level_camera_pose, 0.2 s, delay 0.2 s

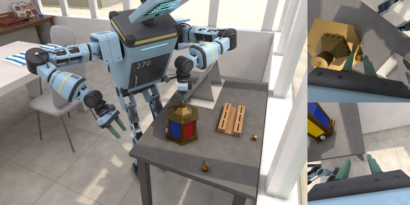R -191 706 819, 54 81 -22, -38 0 -92, 50. L 127 644 986, 0 100 -1, 16 1 99, 29. Base. Camera 806, -2 55 84, 100 4 0
R452677455554581478462500408050 L532661496500600499516501599029 B500500500

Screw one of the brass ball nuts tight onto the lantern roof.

L532661497500600499432501573029
